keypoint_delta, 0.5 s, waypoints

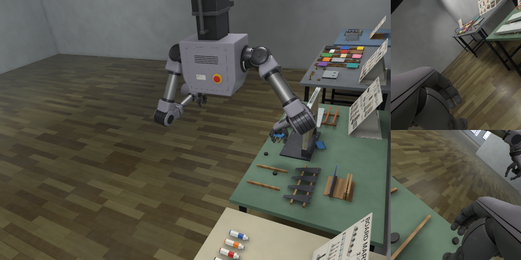R 381 943 1471, 2 100 0, -90 2 44, 40, tips 15 20 124, 23 74 126, 5 74 125, -11 40 66, -27 37 60. L -44 870 1912, 4 96 27, -58 24 -78, 25, tips 15 -27 124, 22 -67 125, 5 -66 125, -11 -40 66, -27 -38 59. Base. Camera 1095, -5 49 87, 99 10 0

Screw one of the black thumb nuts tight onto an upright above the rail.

R460625409489501501499499502t500500500i500500500m500500500r500500500l500501499 L500500500498501497503499504t500500500i500499500m500500500r500500500l500500500 B500500500
